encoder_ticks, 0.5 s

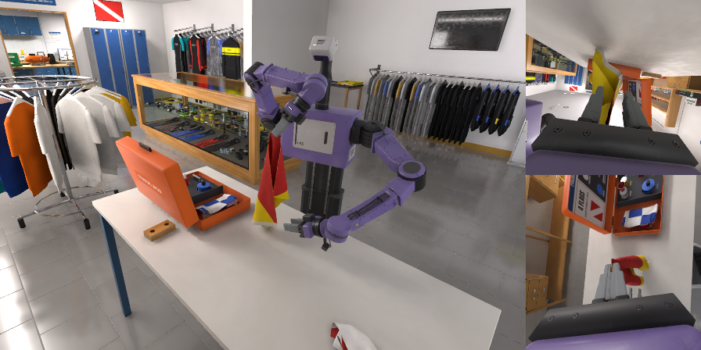R joints 142 2 71 84 -7 -143 39, 438 -30 470, 26 -54 -80, -95 0 -31, 2. L joints 72 47 78 85 -1 -64 -91, 480 70 124, -18 -92 -34, 98 -19 0, 36. Torso joints 826. Base. Camera 1385 456 776, -79 -45 -41, -51 86 2
3662,2071,2861,3009,1967,419,2488,2,2865,2584,2935,3015,2040,1325,1011,36,826,0,0,2048

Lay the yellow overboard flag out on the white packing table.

3662,2072,2862,3009,1967,419,2488,0,2852,2546,2937,3005,2035,1365,995,32,826,0,0,2048
